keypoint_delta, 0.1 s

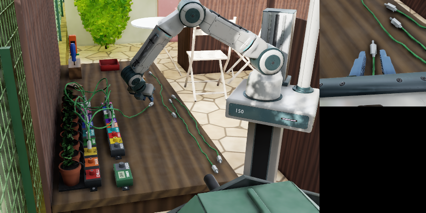R -58 647 1609, 27 71 65, 92 1 -40, 29. Base. Camera 699, 0 39 92, 100 0 0

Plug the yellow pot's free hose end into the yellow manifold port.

R508519520502500501501500499 B500500500
